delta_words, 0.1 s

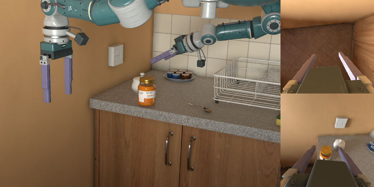R 86 334 1644, -70 50 51, 59 0 81, 80. L -205 323 1098, 0 100 0, 44 0 90, 80. Camera 526, 1 28 96, 100 -3 0

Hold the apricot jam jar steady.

R down 24 L down 23
